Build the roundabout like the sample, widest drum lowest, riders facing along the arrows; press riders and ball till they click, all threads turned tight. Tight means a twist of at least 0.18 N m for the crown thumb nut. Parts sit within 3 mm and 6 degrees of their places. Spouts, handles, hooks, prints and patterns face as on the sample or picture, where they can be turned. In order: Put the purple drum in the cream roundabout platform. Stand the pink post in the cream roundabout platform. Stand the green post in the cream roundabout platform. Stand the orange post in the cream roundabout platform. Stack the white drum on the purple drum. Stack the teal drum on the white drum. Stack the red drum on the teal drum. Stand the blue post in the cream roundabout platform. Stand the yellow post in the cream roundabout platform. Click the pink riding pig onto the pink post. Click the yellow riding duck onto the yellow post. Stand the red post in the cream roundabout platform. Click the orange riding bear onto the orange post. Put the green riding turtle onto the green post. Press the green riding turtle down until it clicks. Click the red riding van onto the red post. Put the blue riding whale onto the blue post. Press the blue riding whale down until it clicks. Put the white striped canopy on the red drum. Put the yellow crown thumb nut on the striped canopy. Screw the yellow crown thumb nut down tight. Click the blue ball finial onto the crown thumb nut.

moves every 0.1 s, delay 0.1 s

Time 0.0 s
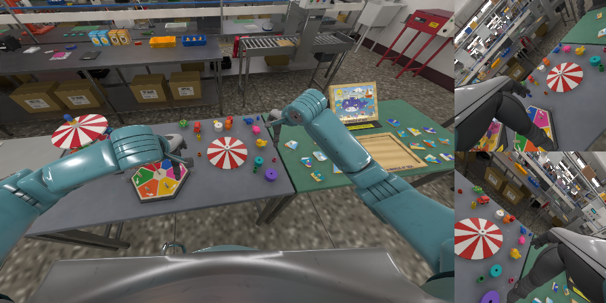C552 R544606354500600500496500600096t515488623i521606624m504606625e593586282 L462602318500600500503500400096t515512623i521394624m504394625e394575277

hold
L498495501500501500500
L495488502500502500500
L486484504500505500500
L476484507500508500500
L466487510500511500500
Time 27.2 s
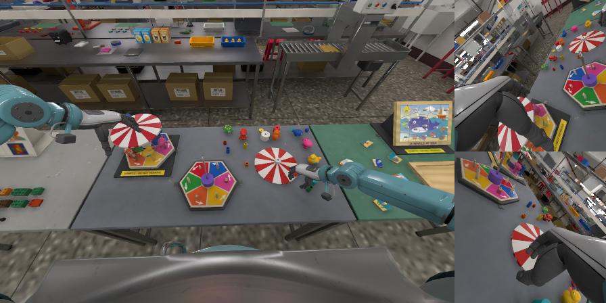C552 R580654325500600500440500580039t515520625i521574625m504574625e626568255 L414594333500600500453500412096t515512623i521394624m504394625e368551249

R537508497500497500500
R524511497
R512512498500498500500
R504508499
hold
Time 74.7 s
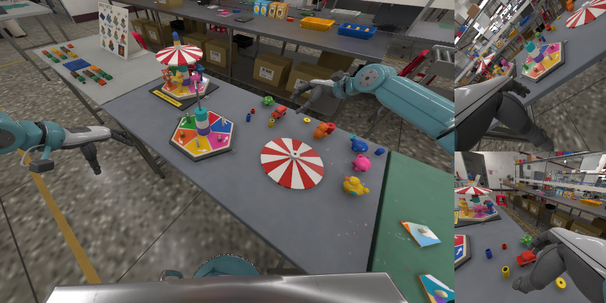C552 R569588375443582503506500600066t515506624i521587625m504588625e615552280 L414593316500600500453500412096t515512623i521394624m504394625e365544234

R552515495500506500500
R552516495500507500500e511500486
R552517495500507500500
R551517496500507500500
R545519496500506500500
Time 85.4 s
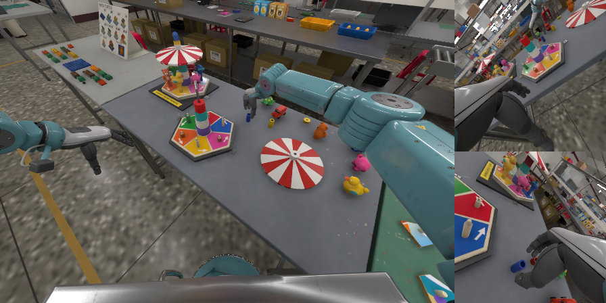C552 R525608388500600500474500596048t515515625i521578626m504578625e570548304 L414593316500600500453500412096t515512623i521394624m504394625e365544234

R500511500t500505500i500494500m500495500
R500506500t500504500i500494500m500495500
Rt500504500i500494500m500495500
Rt499504500i500494500m500495500
Rt499504500i500494500m500495500
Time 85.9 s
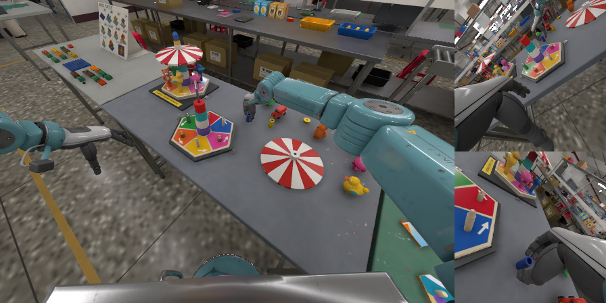C552 R525613388500600500474500596033t516522625i521569626m504570625e569552304 L414593316500600500453500412096t515512623i521394624m504394625e365544234

Rt500505500i500494500m500495500
Rt500505500i500494500m500495500
Rt500505500i500494500m500494500
Rt500505500i500494500m500494500
Rt500505500i500493500m500494500
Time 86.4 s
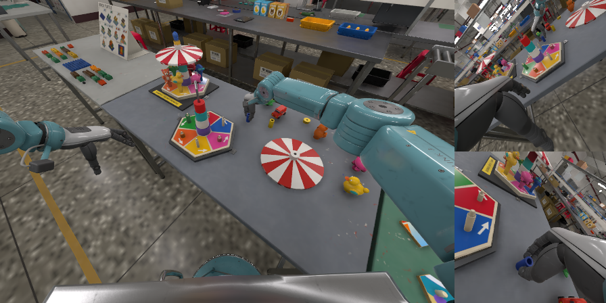C552 R524613388500600500474500596018t515528625i521560626m504562626e569552304 L414593316500600500453500412096t515512623i521394624m504394625e365544234

Rt500501500i500498500m500494500
Ri500499499m500494500
Rt500500499m500494499
Rt500507498i500494498m500499499
Rt501512497i500492498
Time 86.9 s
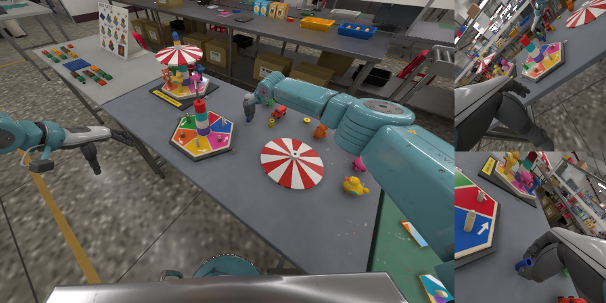C552 R525612388500600500474500596014t515528625i521559626m504555626e569551304 L414593316500600500453500412096t515512623i521394624m504394625e365544234

R499496500t501513497i499491498m501499499
R498487499i499492498
R494479497i499491497m500497498
R489473495
R482470492
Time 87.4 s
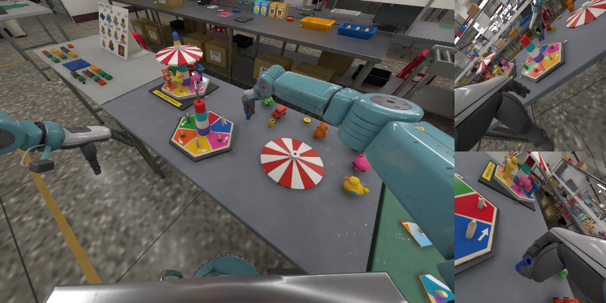C552 R523606387500600500474500596012t515530625i521558626m504556625e570549304 L414593316500600500453500412096t515512623i521394624m504394625e365544234

R475469488
R467474484t501512497e492483503
R462482482i499491497e486486503
R462491482t502513497m501497499e483492502
R466498484
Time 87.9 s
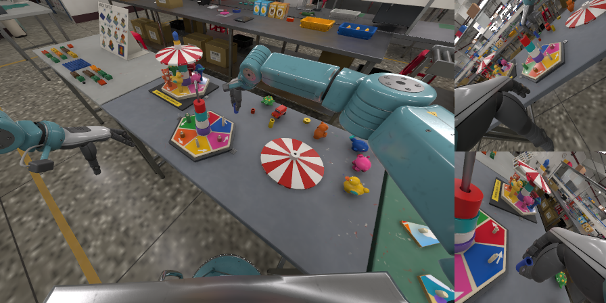C552 R506593380500600500474500596012t514530625i521557626m504556625e567541305 L414593316500600500453500412096t515512623i521394624m504394625e365544233

R473501488i499490497
R481502491
R489502495
R496501498
hold
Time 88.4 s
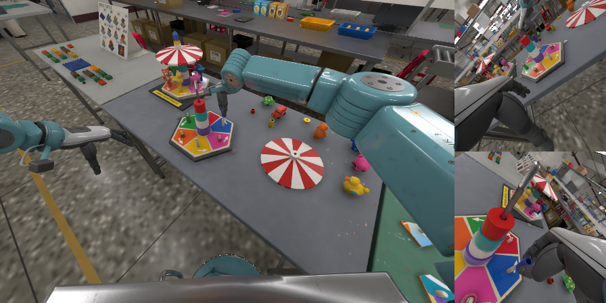C552 R496593374500600500474500596012t515530625i521558627m504556625e560541306 L414593316500600500453500412096t515512623i521394624m504394625e365544234

R500500500
hold
R500500500499499502500
R500501501499499506500
R501503502499500507500
R501506501
R500509500
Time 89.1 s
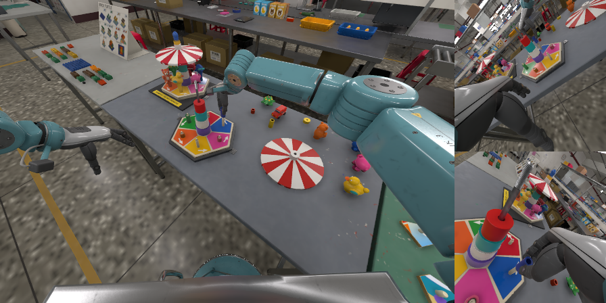C552 R495594375494600499473499596012t515530625i521558627m504556625e562542306 L414593316500600500453500412096t515512623i521394624m504394625e365544234

R499512500
R500516500
R500519500
R500518500
R500516499
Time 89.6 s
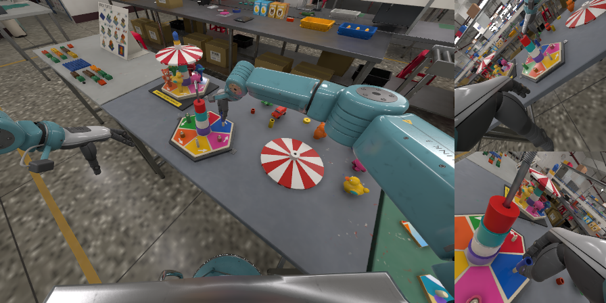C552 R495601375493600499473499596012t515530625i521558627m504556625e562546305 L414593316500600500453500412096t515512623i521394624m504394625e365544233

R500512499
R500509500
R500505500
hold
hold
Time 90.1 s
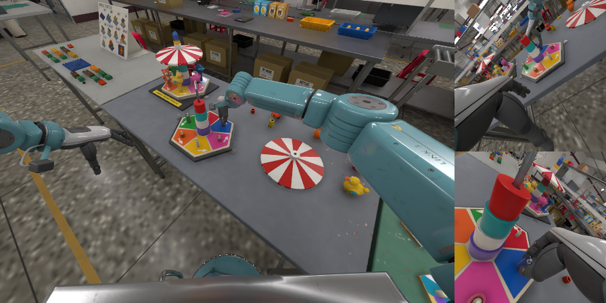C552 R495607375493600499473499596012t515530625i521558627m504556625e561550305 L414593316500600500453500412096t515512623i521394624m504394625e365544233

R500500500t502510497i500492497m500498499
R500501500t501503499i500497499m500499500
Rt500499500i500501500m500501500
R500499500t500499500i499502500m500501500
R500497500t500498500i499502500m500502500
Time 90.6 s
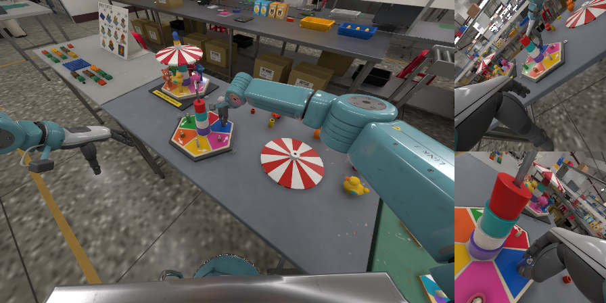C552 R495607375493600499473499596014t515528625i522559627m504557625e561550305 L414593316500600500453500412096t515512623i521394624m504394625e365544234

R501496500t500498500i500502500m500503500e501494501
R505491500500499500500t500495500i500506500m500507500
R511485501t500491500i500512499m500512500
R523486502500497499500t500491500i500513499m500513500
R534489502500495498500t500495500i500509499
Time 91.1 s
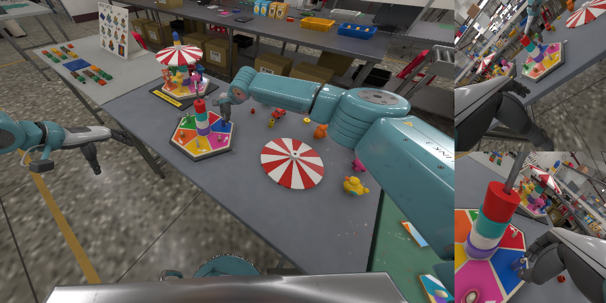C552 R499603375493600499472499596031t515522625i521568626m504567625e564547305 L414593316500600500453500412096t515512623i521394624m504394625e365544234

R544493502500494498500t501499500m500505500
R549496503500493499500i500501500
R551498504500493499500e537497491
R552499504500493498500t500501500e534496490
R552501503500493498500e531499489
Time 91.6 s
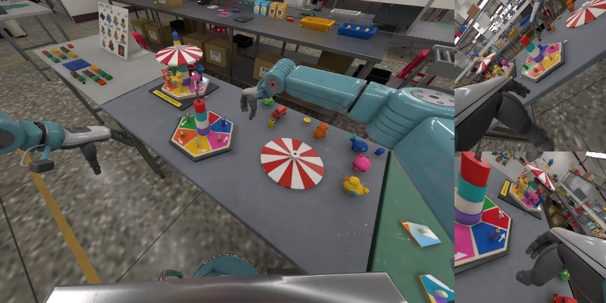C552 R524600377496600499460500592040t515519625i521574626m504574625e582545302 L414593316500600500453500412096t515512623i521394624m504394625e365544233

R550503503501494498500
R544506503501494498500
R536510502500495499500
R524512502500496499500
R513512501
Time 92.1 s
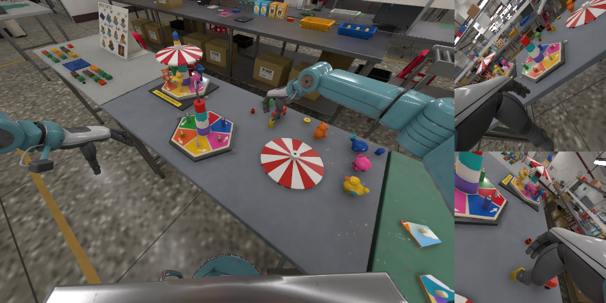C552 R547603378499600500451500587039t515520625i521574626m504574625e596547296 L414593316500600500453500412096t515512623i521394624m504394625e365544233

R505508500500499499500
R501503500
hold
hold
R500509500t500504500i500496500m500497500
R500518499t500506500i500494500m500495500
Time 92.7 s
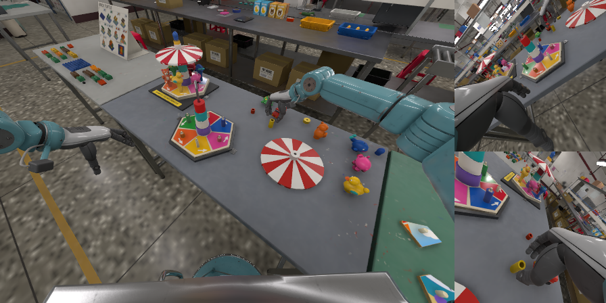C552 R549605378500600500449500586039t515520625i521574626m504574625e596548296 L414593316500600500453500412096t515512623i521394624m504394625e365544233

R500518499t500506500i500494500m500495500
R500511500t500506500i500494500m500495500
R500505500t500505500i500494500m500495500
Rt500505500i500494500m500495500
Rt500505500i500494500m500495500
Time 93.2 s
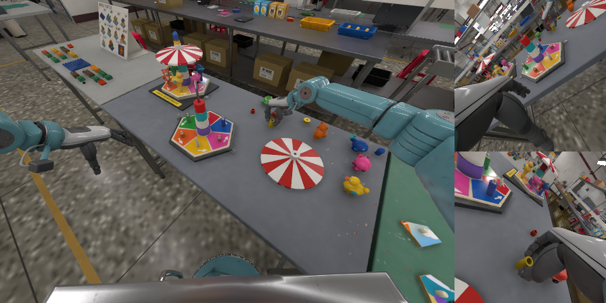C552 R549612378500600500449500586023t515528625i521566626m504567625e595552295 L414593316500600500453500412096t515512623i521394624m504394625e365544233

Rt500506500i500494500m500495500
Rt500506500i500494500m500495500
Rt500500499i500499499m500495500
Rt500500499m500494500
R500501500t500506498i500495498m500499499
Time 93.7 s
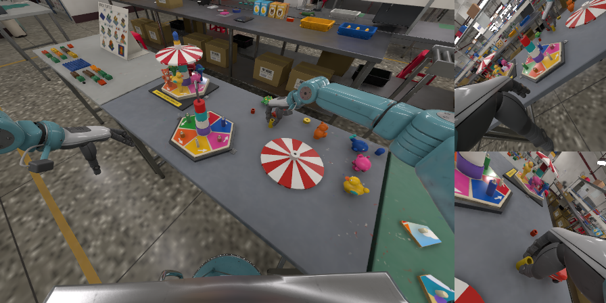C552 R549612378500600500449500586013t515531625i521560626m504560626e596552295 L414593316500600500453500412096t515512623i521394624m504394625e365544234

Rt501512498i500492499m500500499
Rt501514497i499491499m500500499
R498496499i499491498m500498499
R494488496m500497499
R487482491i499490496e506488499
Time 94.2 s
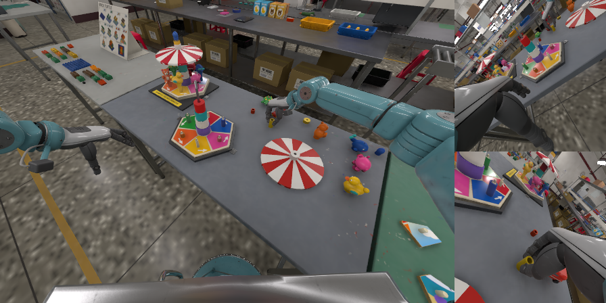C552 R549612378500600500449500586011t515533625i521560627m504560626e596552295 L414593316500600500453500412096t515512623i521394624m504394625e365544233

R478481484e506486499
R468483477
R462485473t502513496i499490497m500496498
R459487471t502514496i499489497
R457488470t503515495i499489496
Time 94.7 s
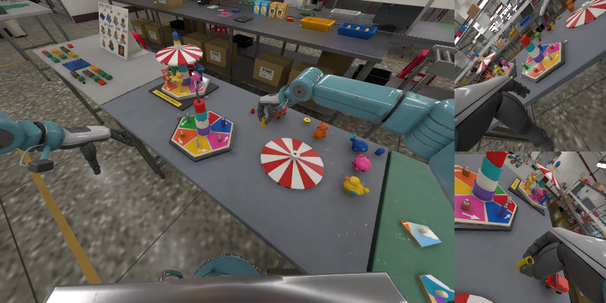C552 R536603368500600500449500586011t514533625i521559626m504559625e598546295 L414593316500600500453500412096t515512623i521394624m504394625e365544234

R457488470
R457488470e485493508
R456489471e481493510
R455489474e476495511
R454489478e470496512
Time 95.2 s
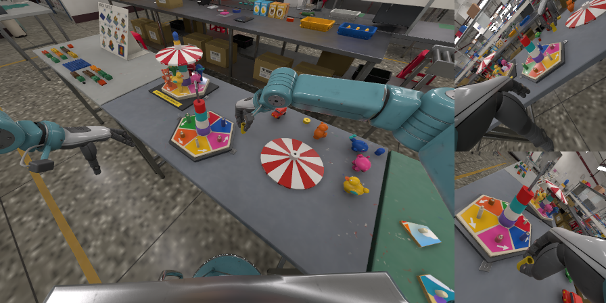C552 R512596352500600500449500586010t515534625i521560626m503559625e591543299 L414593316500600500453500412096t515512623i521394624m504394625e365544234

R452488482e464494512
R450489486e459495511
R448489493e454495509
R451493498e454497506
R457499501e458499502
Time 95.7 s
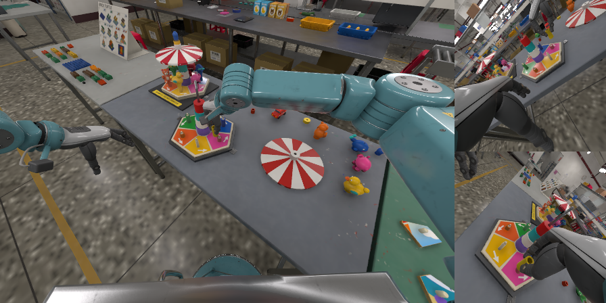C552 R486590343500600500449501586010t515534625i521560626m503559625e570540305 L414593316500600500453500412096t515512623i521394624m504394625e365544233

R468505502
R481511501
R492512500
hold
R500501500501500501500
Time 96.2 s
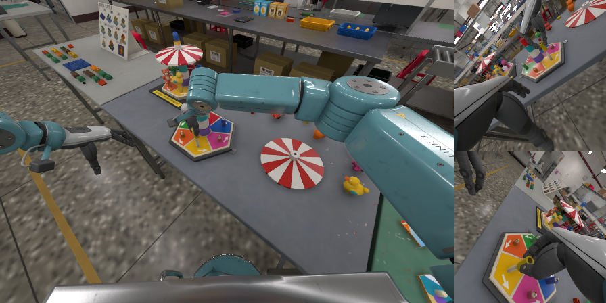C552 R471593344500600499449501586010t515534625i521560626m503559625e555542305 L414594316500600500453500412096t515512623i521394624m504394625e365545234

Rt502514496i499488496
hold
R500501500499500501500
R501502500499500504500
R501503500499500505500
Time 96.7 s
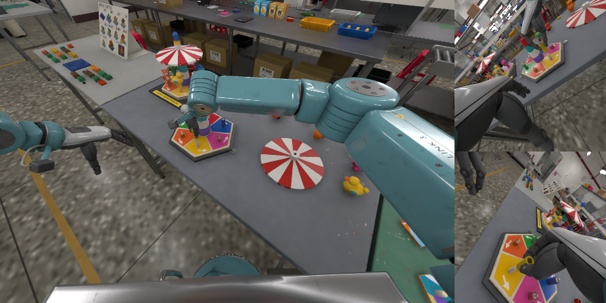C552 R471594344499600500449500586011t515533625i521559626m503559625e556543305 L414593316500600500453500412096t515512623i521394624m504394625e365544234

R500506500
R500509500
R500512500
R500516500
R500519500
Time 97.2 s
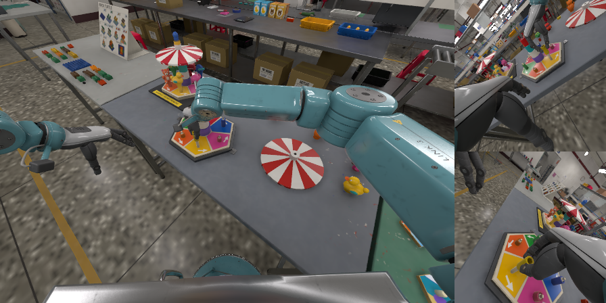C552 R471598344495600499449498586011t515533625i521559626m503559625e558546305 L414594316500600500453500412096t515512623i521394624m504394625e365544234

R500518500
R500515500
R500511500
R500509500e499501500
R500505500
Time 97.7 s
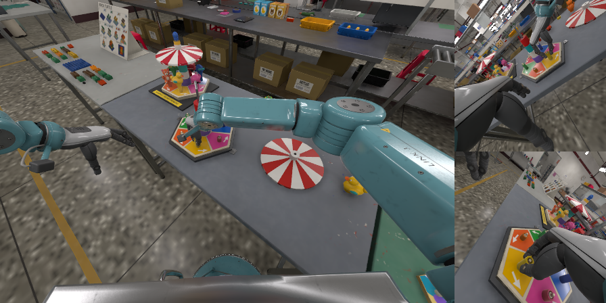C552 R471606344495600499449498586011t515533625i521559626m503559625e557551304 L414593316500600500453500412096t515512623i521394624m504394625e365544234

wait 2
R500500500
hold
R500501500t501507498i500494498m500498499
Rt499500500i500499500m500499500
R500501500t500499500i500501500m500501500
Rt500499500i500502500m500502500
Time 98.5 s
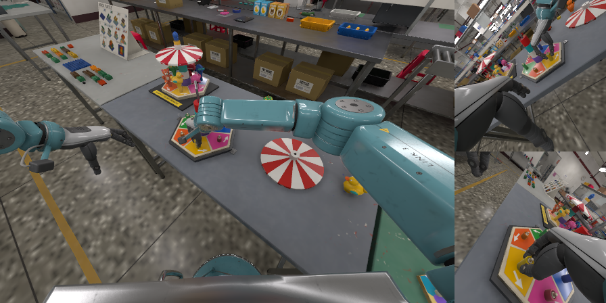C552 R471607344495600499449498586012t515532625i521560626m503559625e557551304 L414593316500600500453500412096t515512623i521394624m504394625e365544234

R500499500t501498500i500502500m500503500
R500498500t500498500i500503500m500504500
R501492500t500493499i500509499m500509500
R502483499500498500500t500489499i500512499m500513500
R507475495500497500500t500485499i500515499m501516500
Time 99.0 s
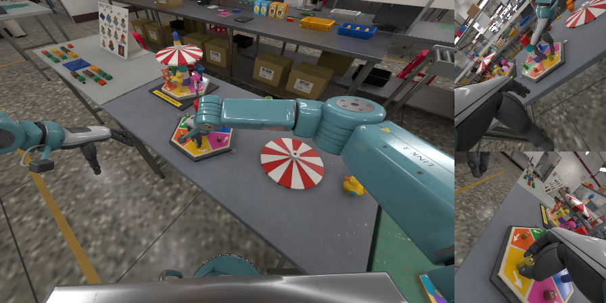C552 R471606344495600499449498586020t515529625i521564626m503564625e557550305 L414593316500600500453500412096t515512623i521394624m504394625e365544234

R515471489500495500500t500483500i500516500m501517500
R527475482500493500500t500487500i500513500m501513500
R538484475500492499500e545489497
R546494474500492499500m500503500e551492492
R550498479500491499500
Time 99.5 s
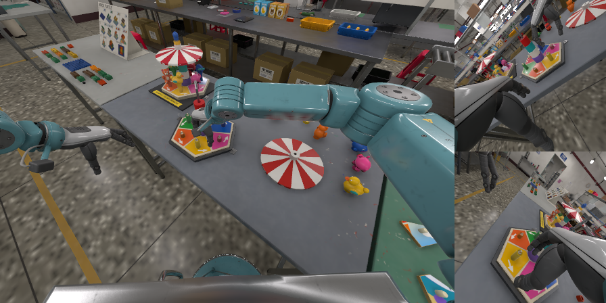C552 R482594336495600499441498580062t515509624i521586625m504586625e572544305 L414593316500600500453500412096t515512623i521394624m504394625e365544233

R553500485499491499500
R555501490499491499500
R556501496499491499500
R556501500499492499500e547494470
R555501502500492499500e541492469
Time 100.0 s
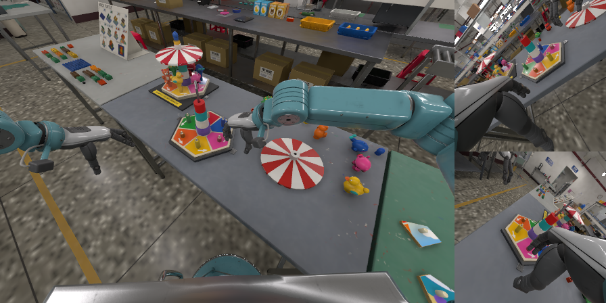C552 R511593329496600499428498570064t515507624i521586625m504587625e601543294 L414593316501600500453500412096t515512623i521394624m504394625e365544233

R555500503500491499500
R555500503500491499500
R555501503500492499500
R555502501500491499500
R556502500500491499500
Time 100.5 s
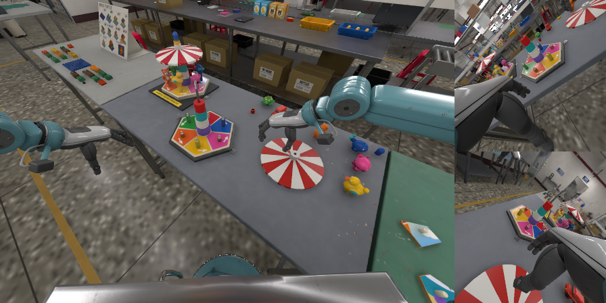C552 R541593330498600499418499558064t515507624i521586625m504587625e620540276 L414593316501600500453500412096t515512623i521394624m504394625e365544233

R556503498500491499500
R555504496500491499500
R554505494500491499500
R554506493500491499500
R554506493501491500500
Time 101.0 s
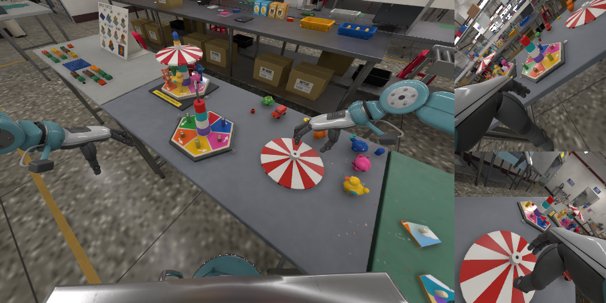C552 R571595329499600498410499544064t515507624i521586625m504587625e630541260 L414593316500600500453500412096t515512623i521394624m504394625e365544233

R554507492501491499500
R555507492500491499500
R555507492500492499500
R551506493500492499500
R546505493500492499500e500497501
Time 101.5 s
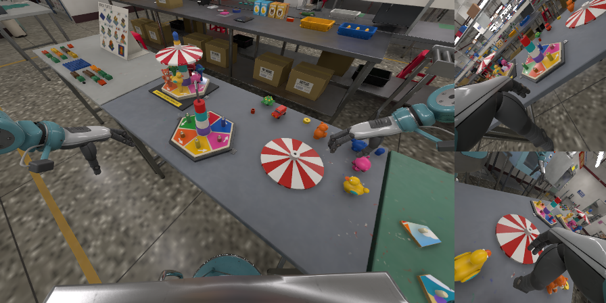C552 R600599324499600499404499529064t515507624i521586625m504587625e633541252 L414593316500600500453500412096t515512623i521394624m504394625e365544233

R536505495500494499500
R526503497501496499500
R516502498500497499500
R507501499
hold
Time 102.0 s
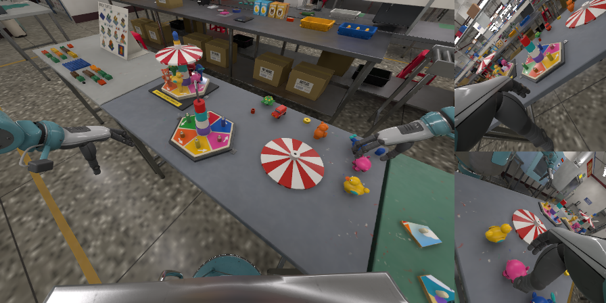C552 R618600322499600500402499519064t515507624i521586625m504587625e632540253 L414593316500600500453500412096t515512623i521394624m504394625e365544233

hold
hold
R501511500500499500500t501507500i500494500m500494500
R503520500t501512500i500489500m500489500
R502520500500499500500t500513500i500488500m500488500
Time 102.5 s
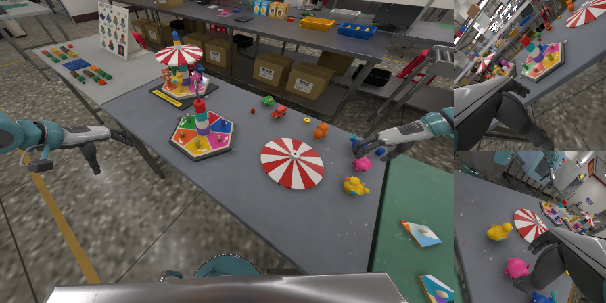C552 R619602322500600500402500518062t515509624i521585625m504586625e632541253 L414593316500600500453500412096t515512623i521394624m504394625e365544233

R500513500t500511500i500488500m500488500
R500507500t500510500i500488500m500488500
R500502500t500509500i500488500m500488500
Rt500503499i500498499m500500499
Rt501515496i499493497m500498498
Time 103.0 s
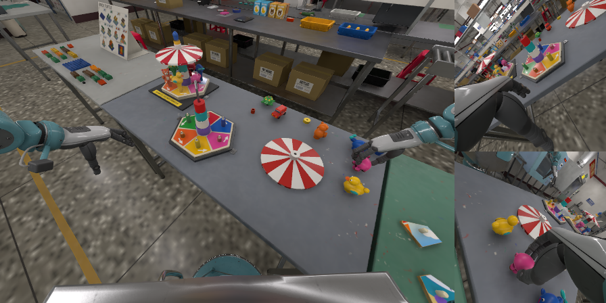C552 R619608322500600500402500518032t515521625i521569626m504569626e632543255 L414593316500600500453500412096t515512623i521394624m504394625e365544234

Rt502526492i499487495m500496497
Rt502527491i499484495m500492497
R499499500t502528491i499481495m500489497
R495493502
R489486505t503525492m501489497
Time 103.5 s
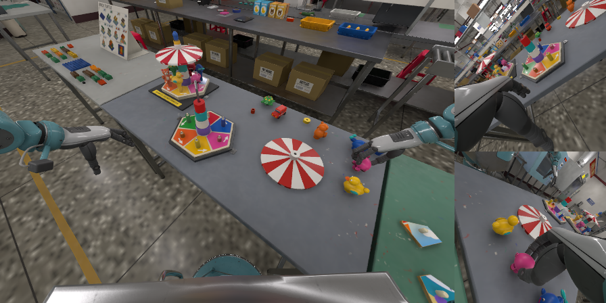C552 R619608322500600500402500518029t515525623i521568625m504570625e632543254 L414593316500600500453500412096t515512623i521394624m504394625e365544233

R477484510t503525492i500483495m501489497
R465485514
R456489518
R451492520
R449493521
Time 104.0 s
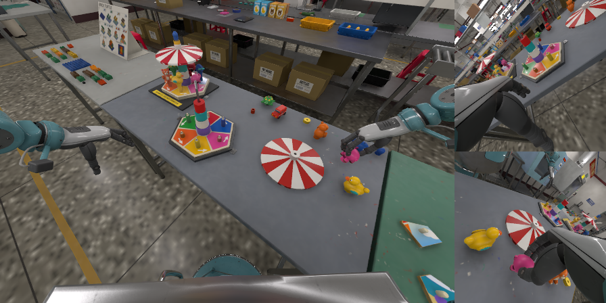C552 R605601328500600500402500517026t515526624i522565625m504567625e630542258 L414593316500600500453500412096t515512623i521394624m504394625e365544233

R449494521e488499525
R449495521e485498528
R449495521e483499528
R449495521501503500500e482500527
R449494520501506500500e482499525
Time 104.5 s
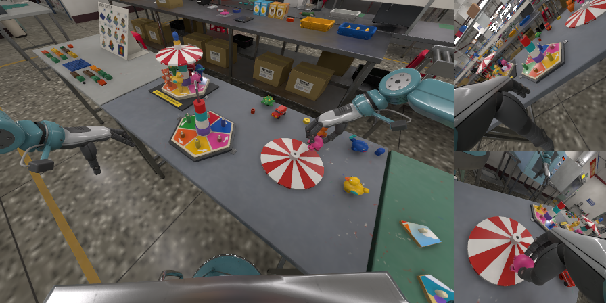C552 R577598339500600499402500517026t515526624i522565625m504567625e623542272 L414593316500600500453500412096t515512623i521394624m504394625e365544234

R449494519500508501500e481498524
R448495517500509501500e479497524
R447495514501510500500e478495523
R446495510501510500500
R446494505500510501500
